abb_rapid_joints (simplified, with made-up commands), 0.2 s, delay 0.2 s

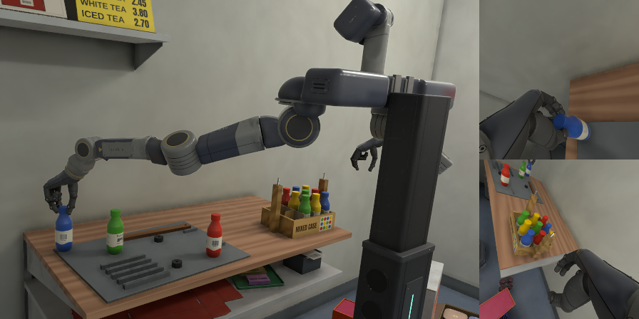R joints 92 66 -57 73 91 -97 -66, 373 -529 246, 0 0 -100, 74 67 0, 38, tips 15 21 124, 24 73 125, 7 73 125, -9 40 66, -21 39 60. L joints 48 74 -62 18 59 -45 0, 628 625 141, 0 0 -100, -84 -54 0, 23, tips 14 -27 124, 24 -65 126, 6 -65 125, -10 -40 63, -21 -40 58. Torso joints 699. Base. Camera -626 956 564, 77 -61 -19, -61 -79 8
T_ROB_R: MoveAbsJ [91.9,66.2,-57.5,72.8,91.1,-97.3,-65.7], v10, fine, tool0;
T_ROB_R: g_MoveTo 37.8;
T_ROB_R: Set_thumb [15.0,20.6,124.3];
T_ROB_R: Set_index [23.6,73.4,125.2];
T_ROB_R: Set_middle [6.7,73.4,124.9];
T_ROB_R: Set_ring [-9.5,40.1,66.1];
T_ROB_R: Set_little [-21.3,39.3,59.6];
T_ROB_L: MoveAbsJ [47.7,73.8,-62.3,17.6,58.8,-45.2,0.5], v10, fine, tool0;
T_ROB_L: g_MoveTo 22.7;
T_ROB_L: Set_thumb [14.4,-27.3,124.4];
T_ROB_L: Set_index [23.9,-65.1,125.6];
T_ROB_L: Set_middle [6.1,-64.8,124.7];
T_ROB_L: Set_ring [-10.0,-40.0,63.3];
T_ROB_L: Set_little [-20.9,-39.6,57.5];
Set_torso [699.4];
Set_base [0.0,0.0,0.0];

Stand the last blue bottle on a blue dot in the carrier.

T_ROB_R: MoveAbsJ [92.0,66.2,-57.4,72.8,91.2,-97.4,-65.8], v10, fine, tool0;
T_ROB_R: g_MoveTo 37.9;
T_ROB_R: Set_thumb [15.2,20.4,124.4];
T_ROB_R: Set_index [23.7,72.8,125.3];
T_ROB_R: Set_middle [6.7,72.6,125.1];
T_ROB_R: Set_ring [-9.5,40.1,65.4];
T_ROB_R: Set_little [-20.9,39.3,58.9];
T_ROB_L: MoveAbsJ [49.2,74.5,-62.5,20.9,57.8,-47.5,2.3], v80, fine, tool0;
T_ROB_L: g_MoveTo 7.6;
T_ROB_L: Set_thumb [16.6,-42.5,120.4];
T_ROB_L: Set_index [22.5,-56.9,123.1];
T_ROB_L: Set_middle [5.7,-60.0,123.2];
T_ROB_L: Set_ring [-9.9,-39.9,58.9];
T_ROB_L: Set_little [-20.9,-39.4,54.7];
